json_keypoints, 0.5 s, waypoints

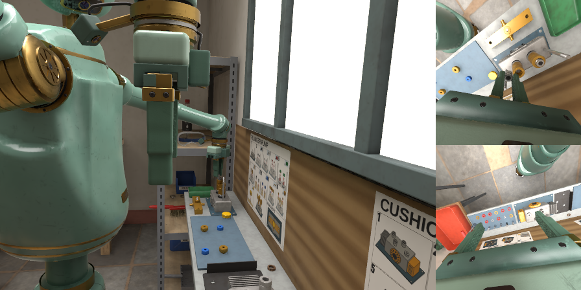R 276 -401 414, 0 0 -100, 0 100 0, 110. L 434 489 162, -1 -1 -100, 67 74 -2, 16. Base. Camera 299 -715 480, 11 98 -16, 99 -10 3
{"right": {"points": [276.3, -401.2, 534.4, 276.3, -466.2, 414.4, 276.3, -336.2, 414.4]}, "left": {"points": [435.4, 489.5, 281.9, 446.0, 502.0, 161.6, 421.4, 475.0, 162.2]}, "base": [0.0, 0.0, 0.000]}

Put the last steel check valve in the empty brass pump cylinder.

{"right": {"points": [276.5, -401.3, 534.3, 276.4, -466.3, 414.3, 276.4, -336.3, 414.3]}, "left": {"points": [455.5, 508.2, 261.5, 461.9, 515.6, 141.5, 448.3, 500.6, 141.5]}, "base": [-0.1, -0.1, 0.000]}
